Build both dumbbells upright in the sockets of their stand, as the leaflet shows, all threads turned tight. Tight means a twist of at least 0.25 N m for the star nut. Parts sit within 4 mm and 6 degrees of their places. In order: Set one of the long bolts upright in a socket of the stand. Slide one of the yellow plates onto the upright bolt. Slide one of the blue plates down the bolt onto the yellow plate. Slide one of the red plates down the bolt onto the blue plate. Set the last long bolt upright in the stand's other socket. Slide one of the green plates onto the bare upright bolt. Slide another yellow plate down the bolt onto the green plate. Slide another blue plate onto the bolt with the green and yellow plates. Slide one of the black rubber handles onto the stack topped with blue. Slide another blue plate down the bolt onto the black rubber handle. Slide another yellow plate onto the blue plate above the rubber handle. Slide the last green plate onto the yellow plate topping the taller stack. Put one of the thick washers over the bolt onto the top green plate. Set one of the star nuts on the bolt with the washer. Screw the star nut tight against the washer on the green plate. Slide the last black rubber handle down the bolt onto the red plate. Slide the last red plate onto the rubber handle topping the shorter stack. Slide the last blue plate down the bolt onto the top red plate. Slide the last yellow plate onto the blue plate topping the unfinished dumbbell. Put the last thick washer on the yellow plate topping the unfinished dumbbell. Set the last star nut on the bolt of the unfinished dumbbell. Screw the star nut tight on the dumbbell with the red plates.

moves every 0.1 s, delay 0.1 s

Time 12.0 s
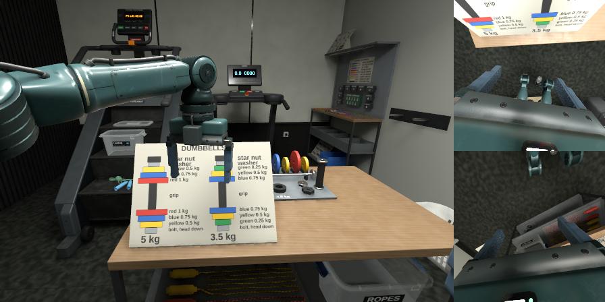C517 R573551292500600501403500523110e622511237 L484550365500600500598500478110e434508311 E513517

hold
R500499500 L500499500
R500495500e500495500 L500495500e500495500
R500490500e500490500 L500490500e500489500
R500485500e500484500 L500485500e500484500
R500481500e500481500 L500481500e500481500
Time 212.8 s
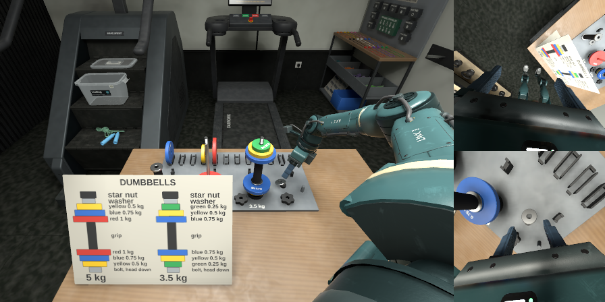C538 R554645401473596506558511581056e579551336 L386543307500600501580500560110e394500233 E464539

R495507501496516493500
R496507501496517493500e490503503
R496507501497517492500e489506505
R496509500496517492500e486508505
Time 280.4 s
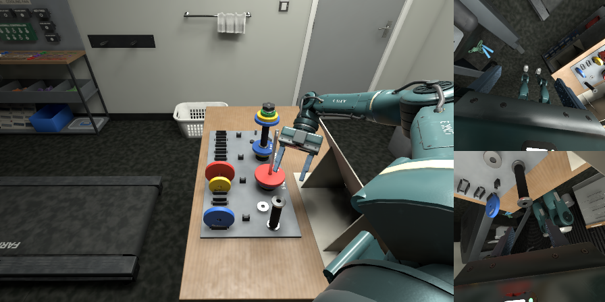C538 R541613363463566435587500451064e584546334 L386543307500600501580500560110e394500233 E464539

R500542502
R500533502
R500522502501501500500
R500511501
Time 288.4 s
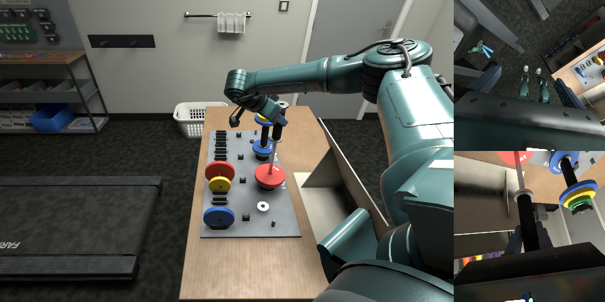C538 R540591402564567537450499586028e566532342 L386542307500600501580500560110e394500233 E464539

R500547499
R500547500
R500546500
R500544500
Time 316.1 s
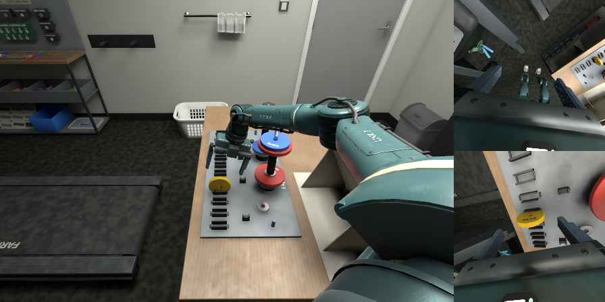C538 R495635394473596491596527500110e555557343 L386543307500600501580500560110e394500233 E464539

hold
R500501501
hold
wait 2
R498507499500500500483
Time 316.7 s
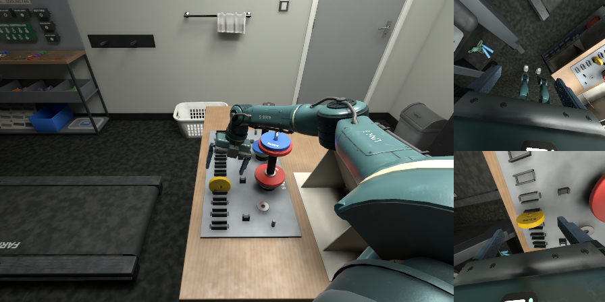C538 R495635394473596491596527500110e555557343 L386543307500600501580500560110e394500233 E464539

R496515498
R494523497
R493527497
R493528498
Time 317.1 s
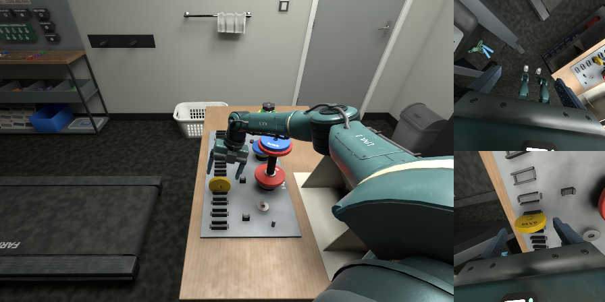C538 R494642393473596491596527500093e552560343 L386543307500600501580500560110e394500233 E464539

R493526498
R494522498
R495517498500500500500
R497510499
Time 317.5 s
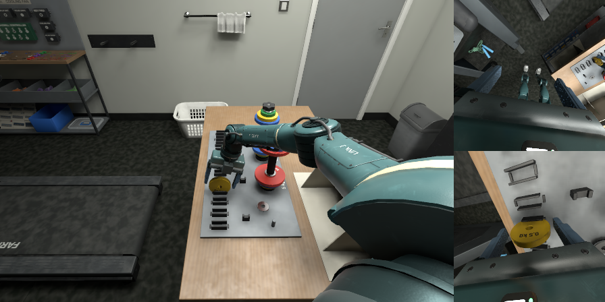C538 R491652392473596491596527500093e545567341 L386543307500600501580500560110e394500233 E464539

hold
hold
hold
R501500500500500500460
R500500500500500500460
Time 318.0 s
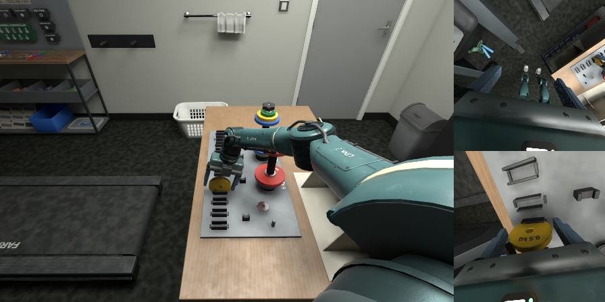C538 R490654392473596491596527500093e543568341 L386543307500600501580500560110e394500233 E464539

R500500500500500500460
R500500500500500500460
R500500500500500500490
R500500500500500500490
R500500500500500500490
hold
R500496500
R500488500
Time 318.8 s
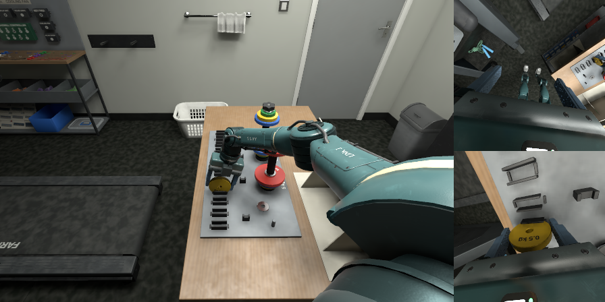C538 R491654392473596491596527500080e543568341 L386543307500600501580500560110e394500233 E464539

R500475504502502497500
R503463510506505493500e513469508
R505457515511509487500
R509458519515513483500
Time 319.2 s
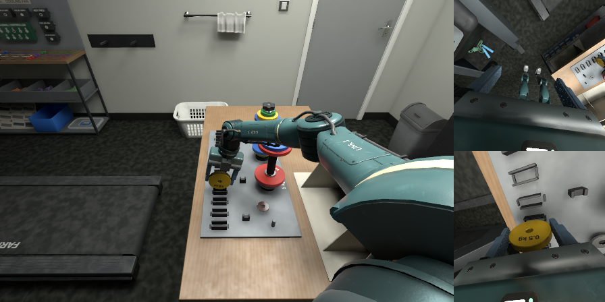C538 R491646393478597495597522498080e547562343 L386543307500600500580500560110e394500233 E464539

R510460520518515481500
R513459519520515481500
R515457516522515481500
R519455514523515482500
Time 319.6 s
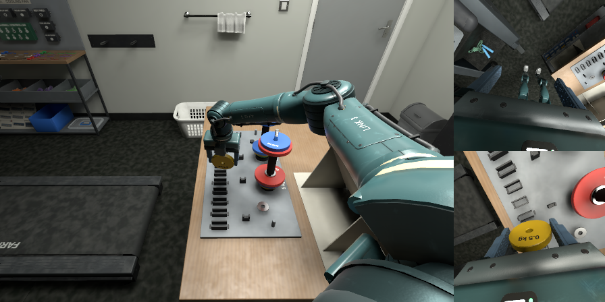C538 R496629401505598522598499480080e547548345 L386543307500600500580500560110e394500233 E464539

R522453510524514484500
R526452507525513486500
R531452503527512487500
R535453499528510488500
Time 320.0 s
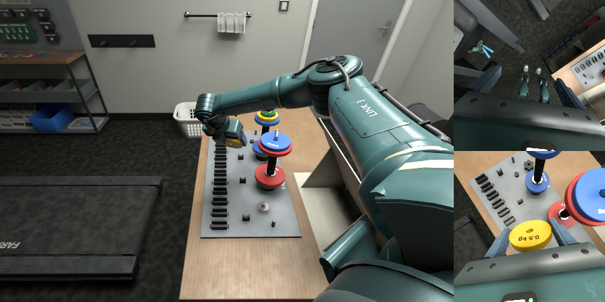C538 R505611406534580549590488458080e548538345 L386543307500600500580500560110e394500233 E464539

R539456495529508489500
R543461493529506490500
R547471492529504489500e524495495
R548482492528502488500e522501495
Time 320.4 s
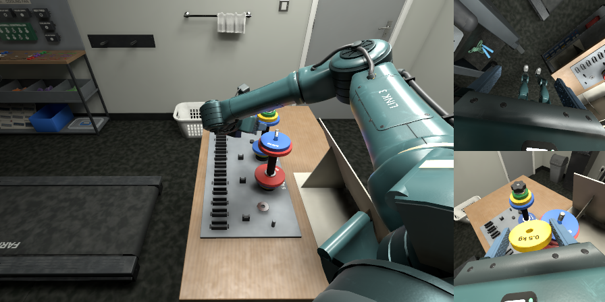C538 R521593405551548571583495444080e557532344 L386543307500600500580500560110e394500233 E464539

R541492494524501488500e515506497
R530498497517500490500e507509499
R518501499510500493500
hold
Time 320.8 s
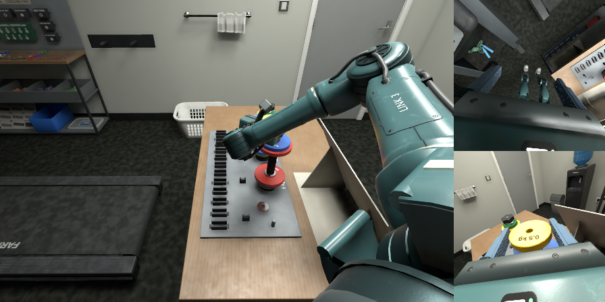C538 R538588403557514581582502442080e563534343 L386543307500600501580500560110e394500233 E464539

R501499500
hold
hold
R500500500501500499500
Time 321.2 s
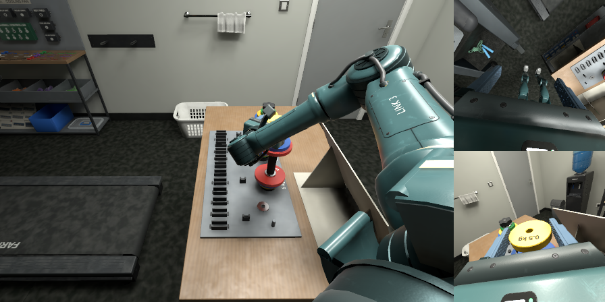C538 R540589403557510581582502442080e563535343 L386543307500600500580500560110e394500233 E464539

R500502500
R500503499502500499500
R500504499502500499500
R500504499502500499500
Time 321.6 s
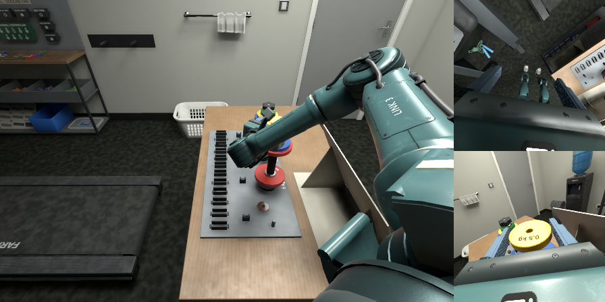C538 R540590403558507581582502442080e562536343 L386543307500600500580500560110e394500233 E464539

R500504500
R500504499501500499500
R500504499
R500504500
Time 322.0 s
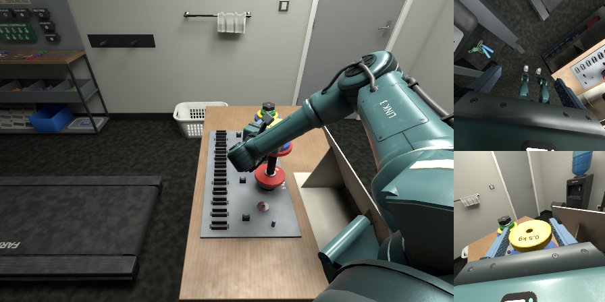C538 R540592402558506582582502442080e561537343 L386543307500600500580500560110e394500233 E464539

R500504500
R500505499
R500505499
R500503500
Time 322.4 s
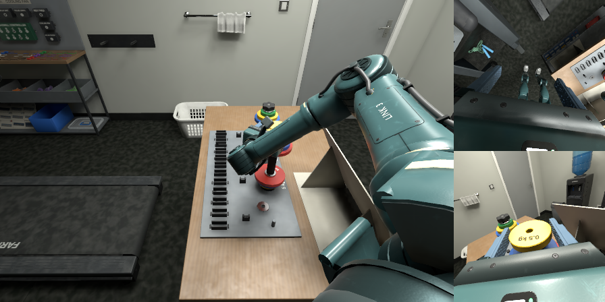C538 R540595402558506581582502442080e560539344 L386543307500600500580500560110e394500233 E464539

hold
hold
R500499499
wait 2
R500507500
R500514500
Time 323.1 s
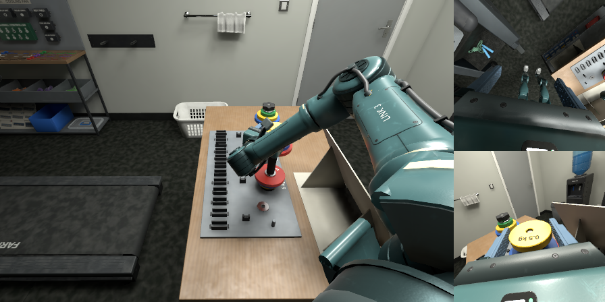C538 R540596403558506581582502442080e559539344 L386543307500600500580500560110e394500233 E464539

R500517499501500499500
R499513500
R499508499
hold
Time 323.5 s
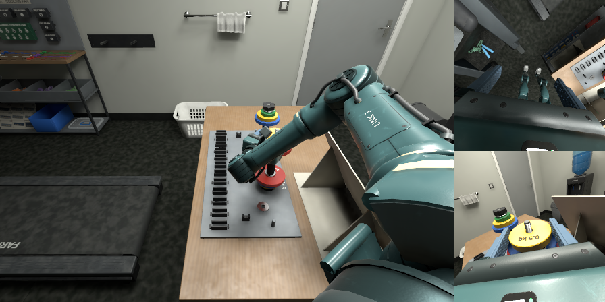C538 R540602403558505581581502442080e556544344 L386543307500600500580500560110e394500233 E464539

hold
hold
R500500500499500500513
hold
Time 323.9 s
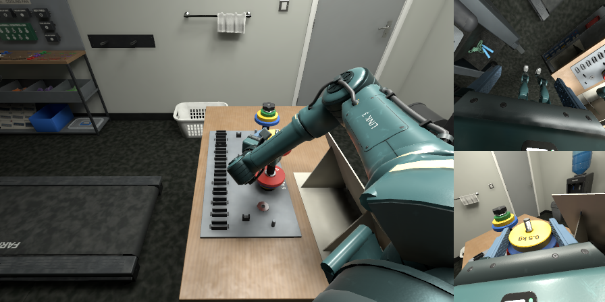C538 R540603403558504581581502442080e556544344 L386543307500600501580500560110e394500233 E464539

hold
hold
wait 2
R500500499
R495498493
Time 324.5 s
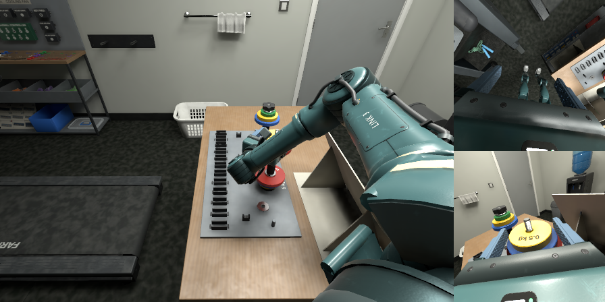C538 R540603403558505581581502442093e556544345 L386543307500600501580500560110e394500233 E464539

R490495486
R484493479499500501500e494495501
R482496475495500501500e492493502
R483507478486498502500
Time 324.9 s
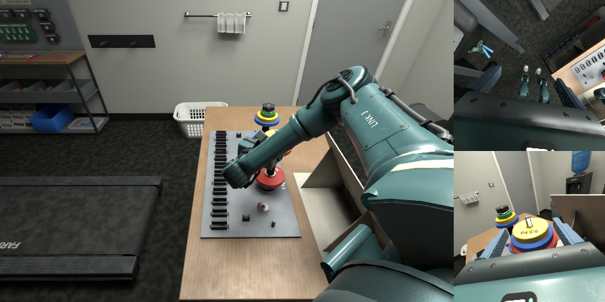C538 R535602396558507581581502442093e555544345 L386543307500600501580500560110e393501233 E464539

R486519482476496504500
R489525485470495507500
R489531484469494509500
R490535481470493511500
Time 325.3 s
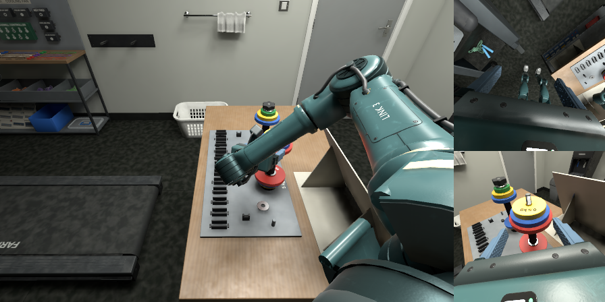C538 R529608388551538577585488449093e558539344 L386542307500600501580500560110e394500234 E464539

R491538479472492514500e531507492
R494544476476491519500e541515486 Le499500500
R499548473479491522500e543518482
R503549472480490520500
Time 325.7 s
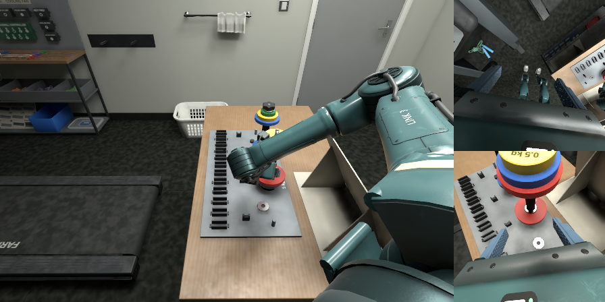C538 R526625379529574561593492465093e570542341 L386542307500600500580500560110e394500233 E464539

R506545473479489516500
R506537478480490509500e522508487
R505525484484492504500e511506493
R502513491490495501500
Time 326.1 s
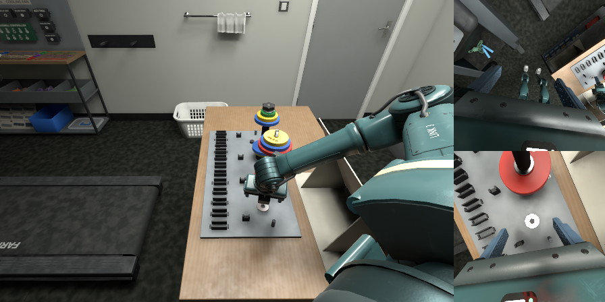C538 R528643370507592540598502479093e583547334 L386543307500600501580500560110e393500233 E464539

R501504497
hold
hold
R501505502500500500464
R501510504
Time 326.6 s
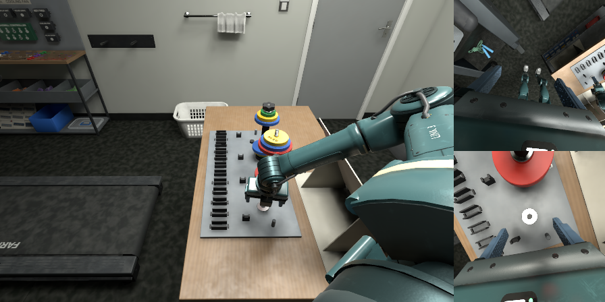C538 R528644368505594534598501482093e583548334 L386543307500600501580500560110e394500233 E464539

R502514505
R501515506
R502518507
R502520507
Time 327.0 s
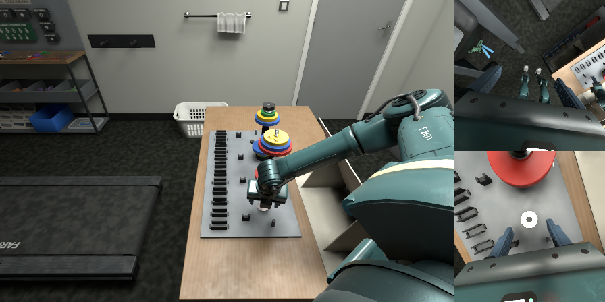C538 R529650370505594534598501482064e581550335 L386543307500600501580500560110e394500233 E464539

R501520507
R501516506
R500510504
hold
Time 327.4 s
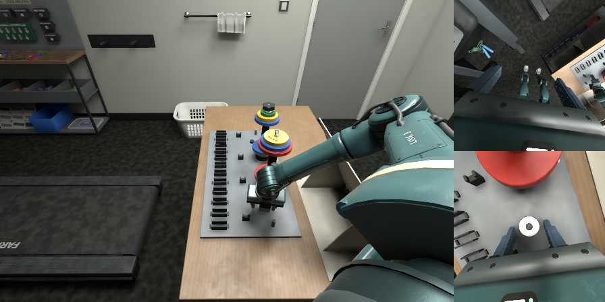C538 R529658373505594534598501482057e577553337 L386543307500600501580500560110e394500233 E464539

hold
hold
R501500500501500500460
R501500500501500500460
R500500499500500500460
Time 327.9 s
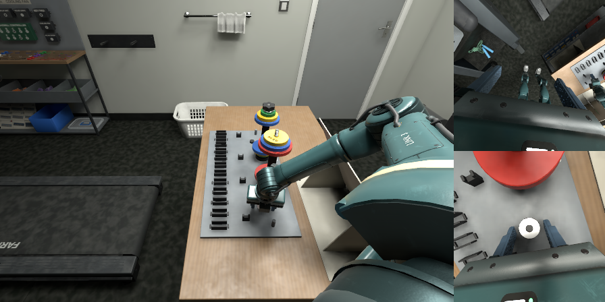C538 R529659373505594535598501482055e577554337 L386543307500600501580500560110e394500233 E464539

R499500500500500500460
R499500500500500500490
R500500500500500500490
R500500500500500500490
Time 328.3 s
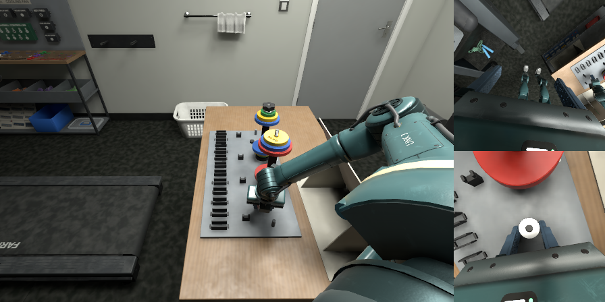C538 R529659373505594535598501482040e577554337 L386543307500600501580500560110e394500233 E464539

hold
R500495500
R500486500
R499473500498499500500e512485496
R499460500496498500500e516479494
R498451500493496501500
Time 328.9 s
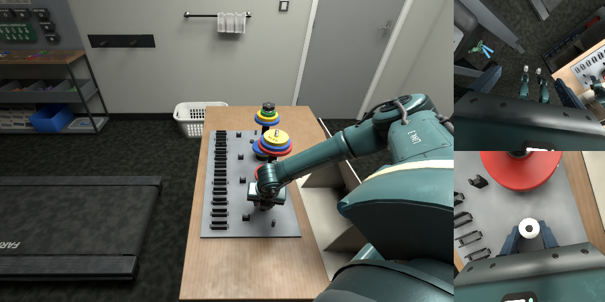C538 R529653373505594534598501483040e579551336 L386543307500600501580500560110e394500233 E464539

R498447500491496501500
R498445502491495501500
R499445503491495500500
R501445505491495500500
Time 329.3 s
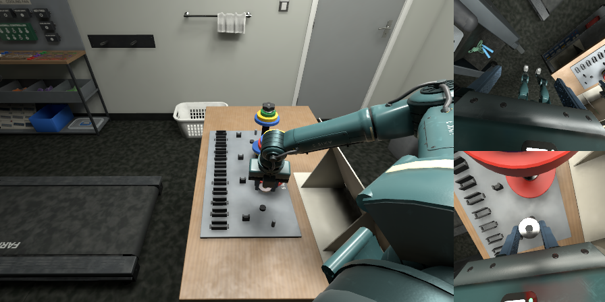C538 R528631373502597524599501489040e588543331 L386543307500600501580500560110e393500233 E464539

R503445508492495501500
R505446511494495501500
R508447515496495500500
R510451521499494500500
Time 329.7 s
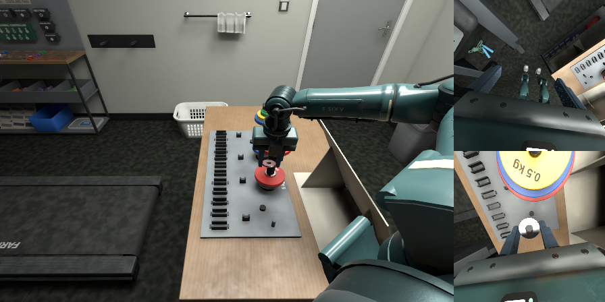C538 R530608376499599513600501497040e592540328 L386543307500600501580500560110e393500233 E464539

R514456528502493500500e500491499
R516470535507492500500e500492499
R514486541513491501500
R510500539516491501500
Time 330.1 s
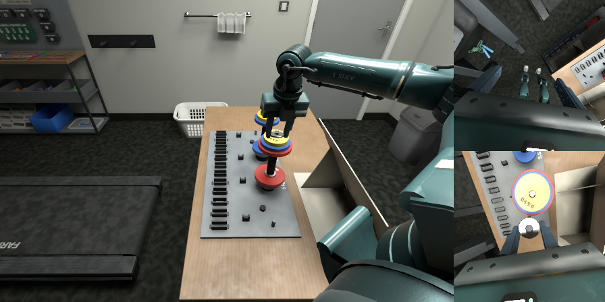C538 R535590387497599516600502507040e592536328 L386543307500600501580500560110e393500233 E464539

R506508530514493501500
R503509519510495501500
hold
hold
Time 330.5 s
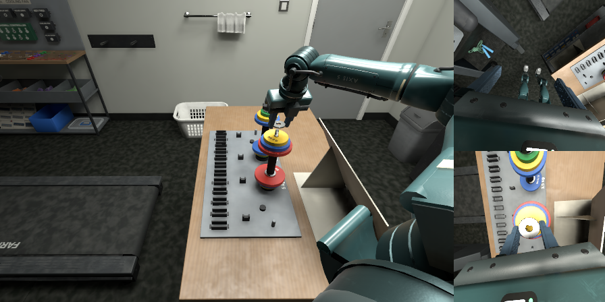C538 R538592400493594533598501517040e593537327 L386543307500600501580500560110e393500233 E464539

hold
hold
R499501500
R499503500
R500504501
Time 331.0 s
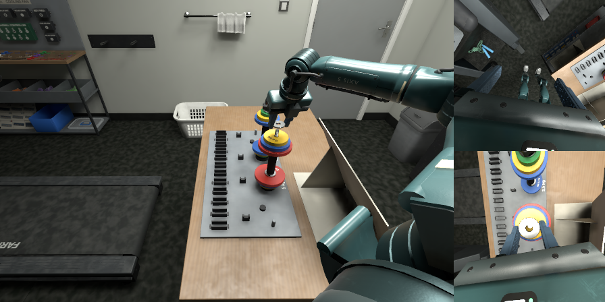C538 R538592400493594534598501518040e594538327 L386543307500600501580500560110e393500233 E464539

R501505501
R500505501
R500505500
R500505500
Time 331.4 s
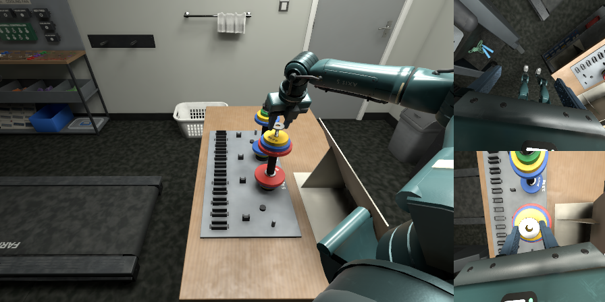C538 R538594400493594534598501518040e593538327 L386543307500600501580500560110e393500233 E464539

R500505500
R500505500
R500505500
R500506500
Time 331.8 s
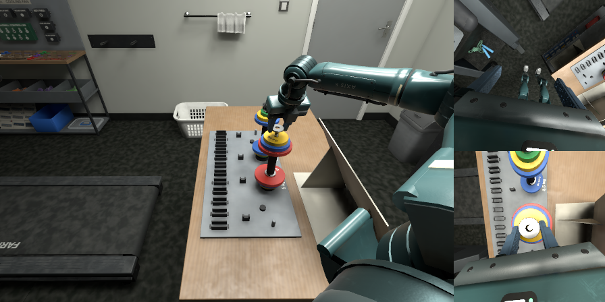C538 R538596401493594534598501518040e593538327 L386543307500600501580500560110e393500233 E464539

R500505500
R500505500
R500505500
R500505500
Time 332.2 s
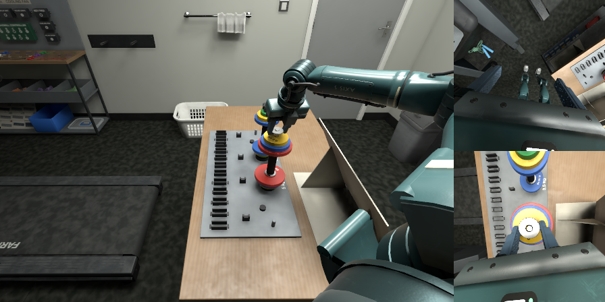C538 R538598401493594534598501518040e593538327 L386543307500600501580500560110e394500233 E464539

R500505500
R500505500
hold
hold
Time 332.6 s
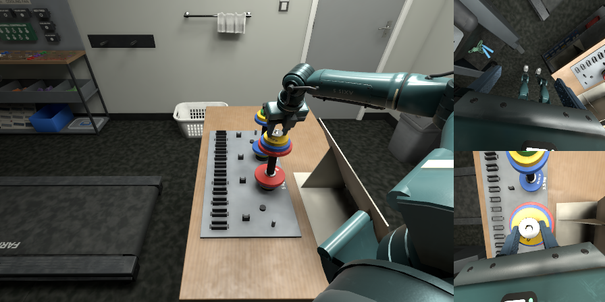C538 R538601401493594534598501518040e593539327 L386543307500600501580500560110e394500233 E464539

hold
R500499500500500500526
hold
R500500500
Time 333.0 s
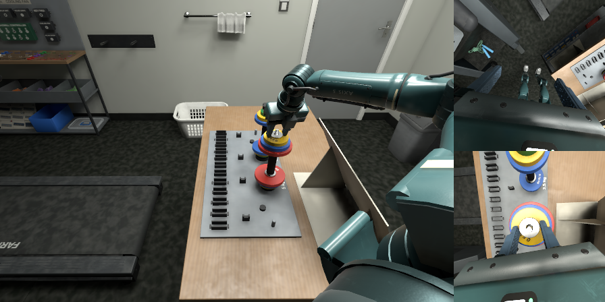C538 R538601401493594534598501518047e593539327 L386543307500600501580500560110e394500233 E464539

hold
hold
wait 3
R500496500
R500488500
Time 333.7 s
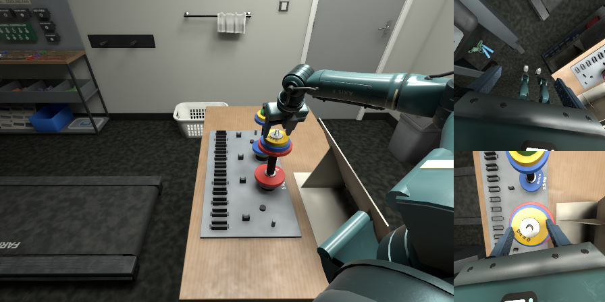C538 R538601401493594534598501518066e593539327 L386543307500600501580500560110e394500233 E464539

R502477500499499500500
R505468499497496498500
R513466500493490494500
R523472500488482490500
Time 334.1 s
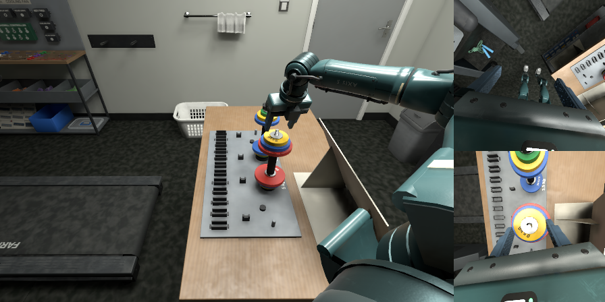C538 R539592400493594533598500520066e593538327 L386543307500600501580500560110e394500233 E464539

R534483500485477489500
R542496500486474490500
R543507498488474492500
R541514495490475495500
